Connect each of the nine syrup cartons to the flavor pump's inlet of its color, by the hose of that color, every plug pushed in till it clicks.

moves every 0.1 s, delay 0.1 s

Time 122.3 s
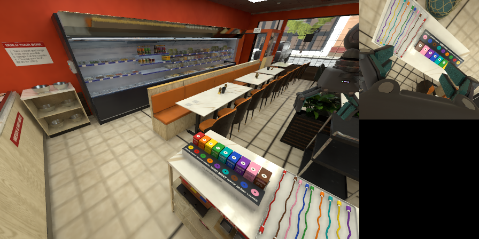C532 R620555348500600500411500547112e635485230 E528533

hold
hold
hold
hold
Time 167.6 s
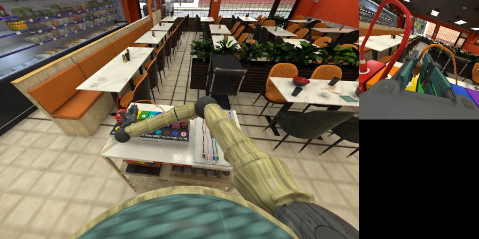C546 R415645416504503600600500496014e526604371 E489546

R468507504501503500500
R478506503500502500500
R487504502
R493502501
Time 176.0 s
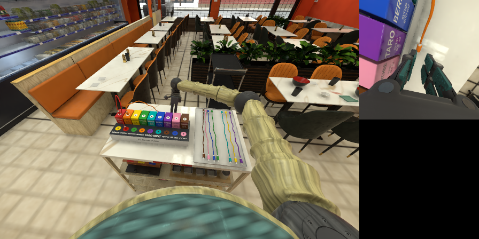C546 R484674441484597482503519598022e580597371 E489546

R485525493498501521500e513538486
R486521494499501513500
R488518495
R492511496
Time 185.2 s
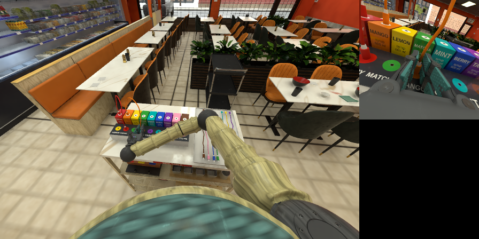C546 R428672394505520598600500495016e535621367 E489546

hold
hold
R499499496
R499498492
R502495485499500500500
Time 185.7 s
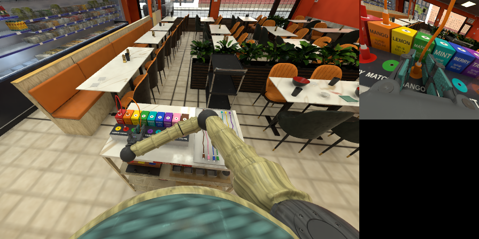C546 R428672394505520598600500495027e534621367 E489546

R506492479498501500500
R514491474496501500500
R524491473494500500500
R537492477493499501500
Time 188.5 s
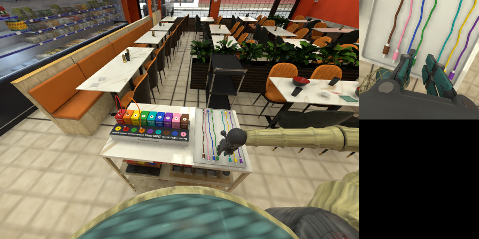C546 R565675350500598522600501495027e670577296 E489546

R540502475487504500500
R530502482490502500500
R521501488492501499500
R511500493
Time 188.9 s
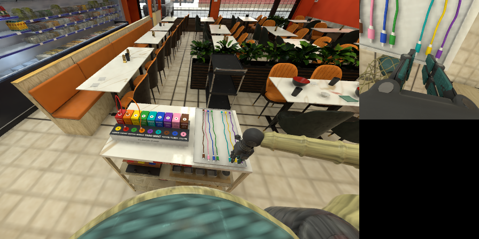C546 R582676339499600504599502488027e677580274 E489546

hold
hold
R502503506500500500494
R505508513
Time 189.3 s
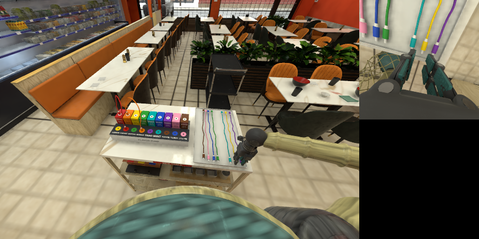C546 R585676337500600500599500488027e678581271 E489546

R508515520
R509519524500499500500
R507521520
R504520513
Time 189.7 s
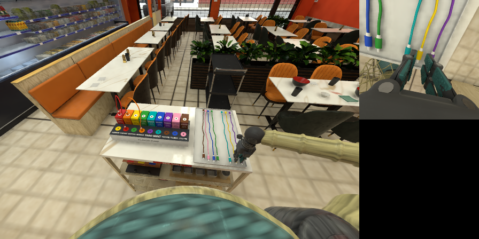C546 R588682345500600500599500488021e676580277 E489546

R502517505
R500513501
R500510499
R499506500
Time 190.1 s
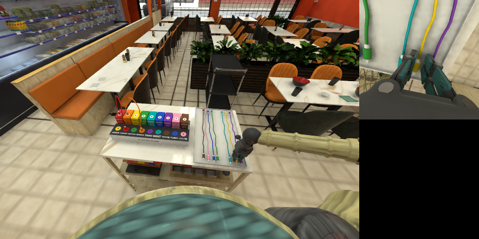C546 R590690348500600500599500488021e675579282 E489546

hold
R499501500500500500490
R500501500500500500479
hold
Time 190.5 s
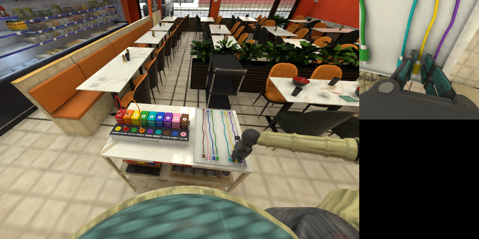C546 R590691349500600500599500488021e675579284 E489546

R499500500
hold
hold
hold
R499494501
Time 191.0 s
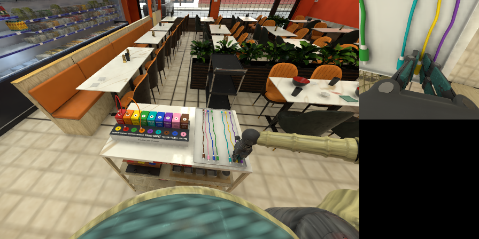C546 R590691348500600500599500488014e675579283 E489546

R498486503501500500500
R493478508505500499500
R487472513509500498500
R479469521515500498500
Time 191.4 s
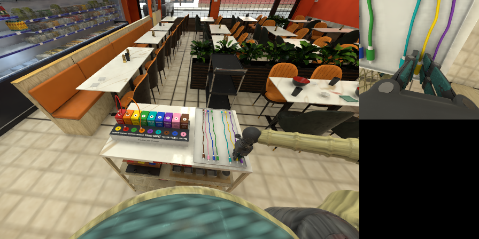C546 R588686350500600503599500488014e675579282 E489546

R471469528520499498500
R466471534524499497500
R463473536527498497500
R461474536528496498500
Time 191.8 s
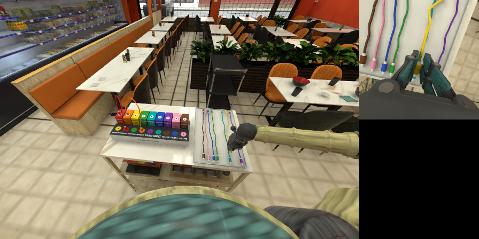C546 R577673362504595530599500489014e673577289 E489546

R460473536528495498500
R460473536528493499500
R460472536529492500500
R460472536529491500500
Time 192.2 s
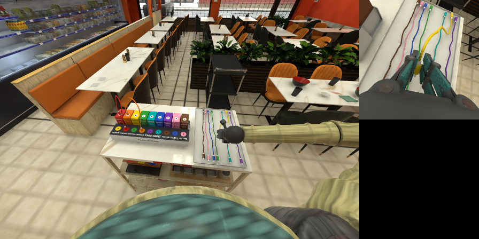C546 R561662377503576565600500496014e666574306 E489546

R460473535528490501500
R459475533527490502500
R457477530525490503500
R454483524519490502500
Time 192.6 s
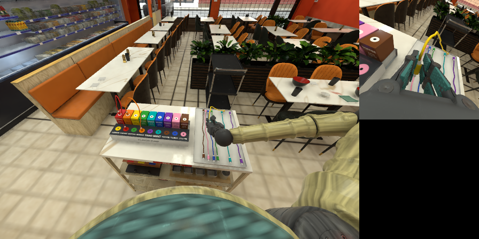C546 R543650392491543590599500510014e656575322 E489546

R450488519514491502500
R447493514510493502500e469523533
R443496510506494501500
R443498508504495501500
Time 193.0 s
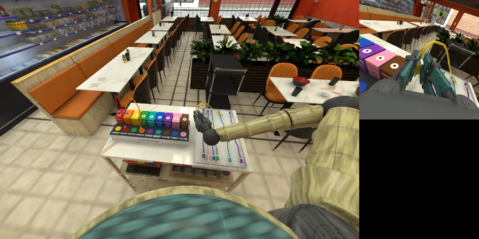C546 R522644401478522595597500522014e643580337 E489546

R442497508504497500500
R442499507503499500500
R442498507503501501500
R444499507503504501500
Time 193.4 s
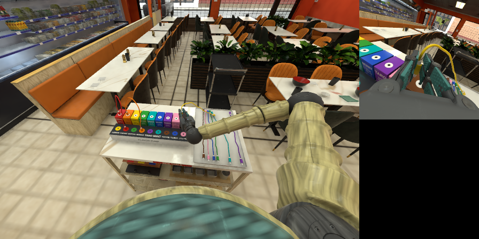C546 R497643405473517595596500527014e622584354 E489546

R443500507503505501500
R443500508504506500500
R443499508504508500500
R443499507503509501500
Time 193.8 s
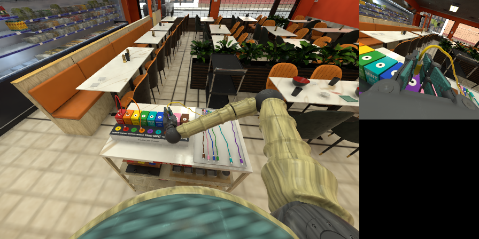C546 R473643408480512597598500520014e594590368 E489546

R444500507503509500500
R444501507503510500500
R444502507503510500500
R444505507503509500500
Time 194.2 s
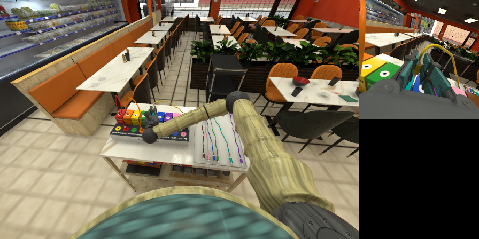C546 R448643412494507600600500506014e563598374 E489546

R446506507504508500500
R451507506503507500500
R458508506502505499500
R469507504501503500500
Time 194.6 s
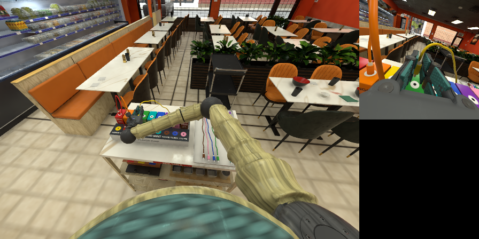C546 R425646415507502600600500493014e534605372 E489546

R478506503501502500500
R487503503
R493502501
R497501500
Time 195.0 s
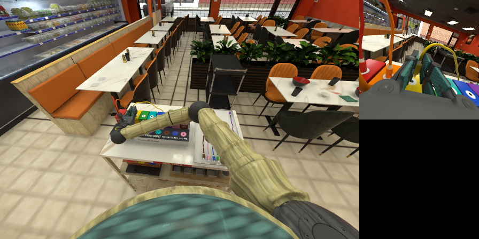C546 R415648416511501599599500489014e522608369 E489546

hold
hold
hold
hold
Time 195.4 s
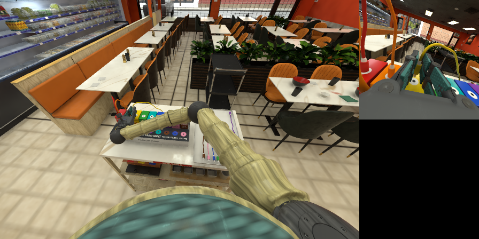C546 R414649416510501599599500490014e521608369 E489546

R501504500501500500500
R502507500
R502508500501500500500
R501506500
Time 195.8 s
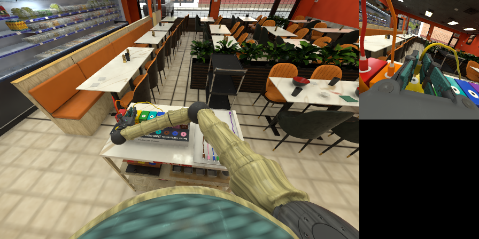C546 R414650416510500599599500490014e521609368 E489546

R500507500
R500508500
R500509499
R500508500
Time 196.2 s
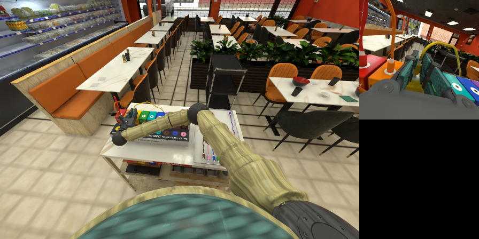C546 R415653416510500599599500490014e521611368 E489546

R499508500
hold
hold
R500508501
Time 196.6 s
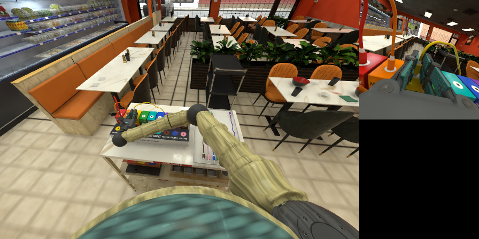C546 R414654416510499599599500490014e520612368 E489546

R500512501
R500515501
R500517501
R500517501
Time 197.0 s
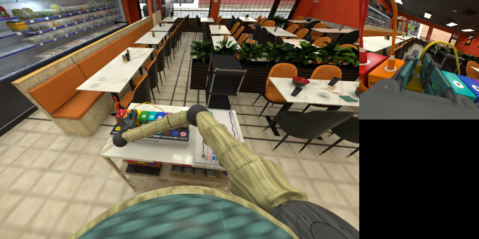C545 R414655417510497599599501490014e519613368 E489546

R500512501
R500507501
R500503501
R500502501
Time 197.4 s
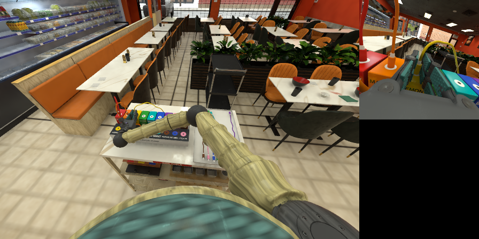C545 R414656417510498599599500490014e519613368 E489546

hold
hold
R500500500500500500500
hold
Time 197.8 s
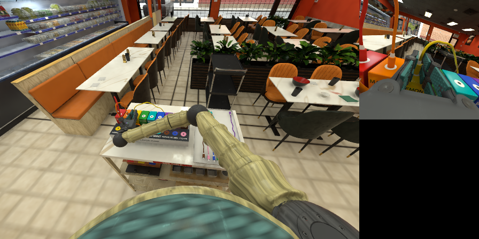C546 R415656416510499599599500490014e520613367 E489546

hold
hold
R500500500500500500513
hold
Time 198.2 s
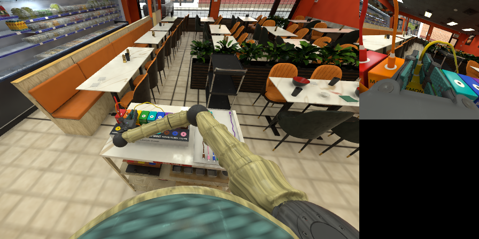C546 R415656416510499599599500490014e520613367 E489546

hold
hold
R500500498
R499500494
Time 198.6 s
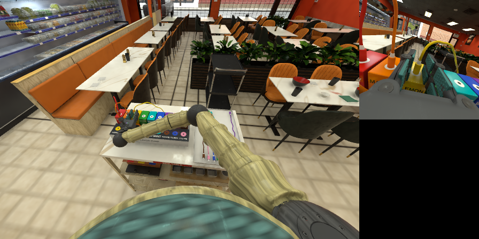C546 R415656416510499599599500490027e520613367 E489546

R499499489499499500500
R500496483497498500500
R504492480494497500500
R509487480489495499500
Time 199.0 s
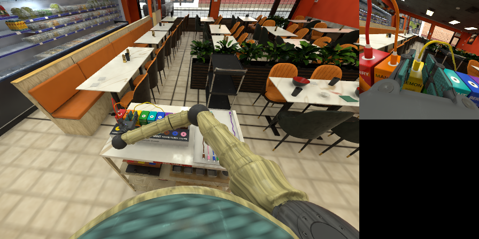C546 R415655411508502600600500492027e521612367 E489546

R515483484482493499500
R522480489476490499500
R528482496473488498500
R533484503472486496500
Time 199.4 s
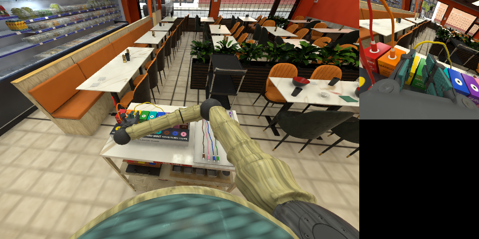C546 R422648405496530595600498505027e537607372 E489546

R537488509473484494500
R541493515474481492500
R544497519476480491500
R547499522476479490500
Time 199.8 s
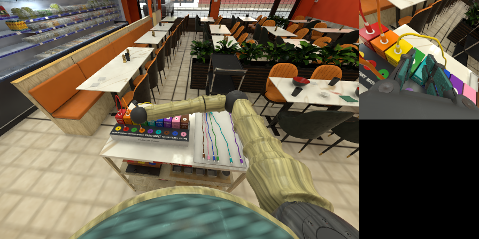C546 R438644409480565574595494531027e565596374 E489546

R548500524477479489500e556475490
R548500525477478489500
R547502525479478489500
R546503526482477489500e523487493
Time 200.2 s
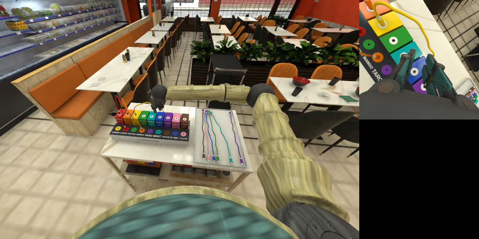C546 R459644419474588541579495561027e588585370 E489546

R546507528485476488500e512495496
R546511529488475487500
R544515529491475487500
R543516528492474487500
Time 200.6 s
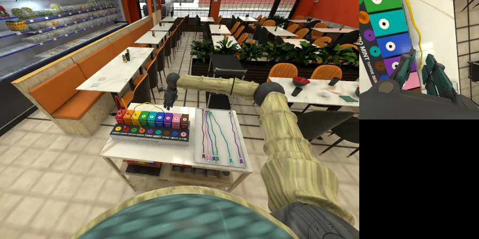C546 R478649431481597514552498585027e595581368 E489546

R540519525492475488500e493504502
R536526519492478491500
R530532512491482493500
R523534505490486495500
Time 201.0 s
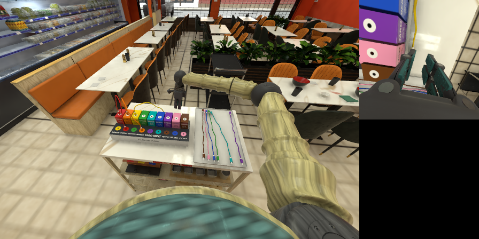C546 R495658440494600497520504598027e593582369 E489546

R516532499491489497500
R509523497494493498500
R505514498496497499500
R502505499
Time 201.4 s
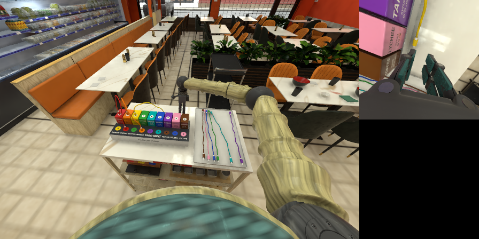C546 R502670440499599484506516599027e589588369 E489546

hold
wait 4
R499499499
hold
hold
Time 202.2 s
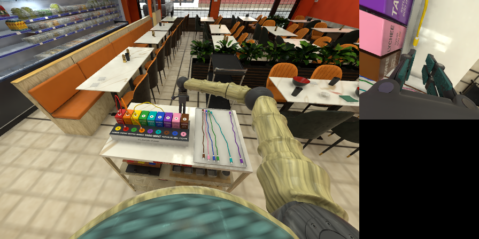C546 R502671440499599483506517598027e588589370 E489546

R494505497499500504494
R488513494497501509500
R482523490495502515500
R479529488494502518500
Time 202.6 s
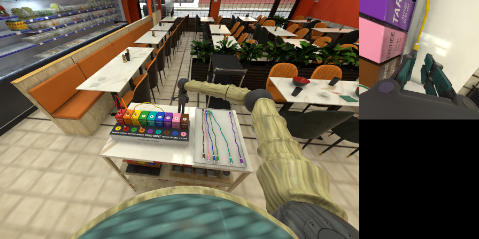C546 R498674439490598480505520598021e589591369 E489546

R480529488494502515500
R484526490496502511500e500528494
R489520494
R494515496
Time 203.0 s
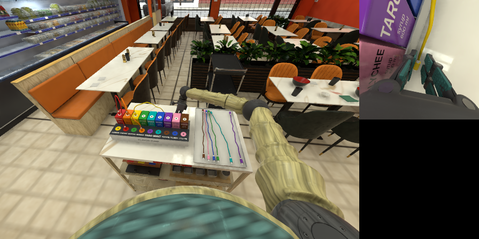C546 R491687434471592474503528596021e590604366 E489546

R497509498
R499505499
R499502500
R499501500500500501479
